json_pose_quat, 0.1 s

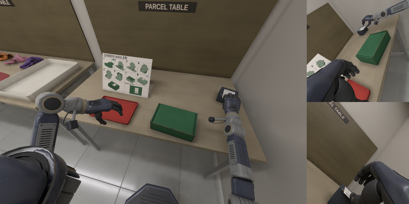R 680 -342 946, 82 -18 -54, 55 3 84, 29, tips 15 25 124, 21 69 125, 4 69 125, -12 70 121, -27 72 109. L 381 270 1010, 12 -13 -98, -69 70 -18, 70, tips 15 -5 124, 21 -89 126, 4 -89 125, -12 -90 121, -27 -88 109. Base. Head 11 46. Camera 112 16 1450, 68 13 -72, 19 -98 0
{"right": {"position": [0.680, -0.342, 0.946], "rotation": [0.396, 0.641, 0.597, 0.274], "gripper": 0.029, "thumb": [0.015, 0.025, 0.124], "index": [0.021, 0.069, 0.125], "middle": [0.004, 0.069, 0.125], "ring": [-0.012, 0.070, 0.121], "little": [-0.027, 0.072, 0.109]}, "left": {"position": [0.381, 0.270, 1.010], "rotation": [0.033, -0.379, 0.921, -0.082], "gripper": 0.070, "thumb": [0.015, -0.005, 0.124], "index": [0.021, -0.089, 0.126], "middle": [0.004, -0.089, 0.125], "ring": [-0.012, -0.090, 0.121], "little": [-0.027, -0.088, 0.109]}, "base": [0.000, 0.000, 0.000], "head": [0.189, 0.806]}

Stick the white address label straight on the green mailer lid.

{"right": {"position": [0.688, -0.365, 0.934], "rotation": [0.427, 0.682, 0.518, 0.291], "middle": [0.004, 0.068, 0.125]}, "left": {"rotation": [0.032, -0.379, 0.921, -0.081], "thumb": [0.015, -0.004, 0.124], "middle": [0.004, -0.089, 0.126], "little": [-0.028, -0.091, 0.108]}, "head": [0.187, 0.806]}
